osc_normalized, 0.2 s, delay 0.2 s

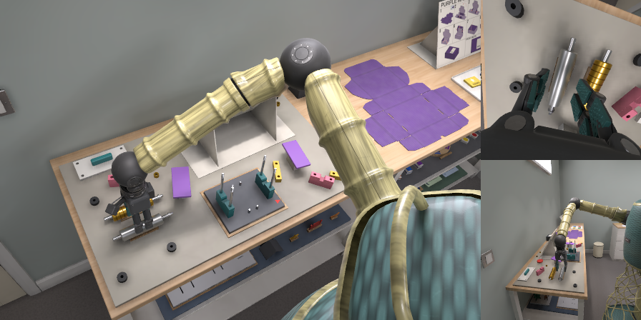R 694 22 87, 0 1 -100, 99 -17 0, 52. Base. Camera 130 248 1097, 43 -46 -78, -65 -76 10

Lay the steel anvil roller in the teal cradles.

[-0.001, 0.000, -0.068, 0.000, 0.000, 0.000, 0.08, 0.000, 0.000, 0.000]
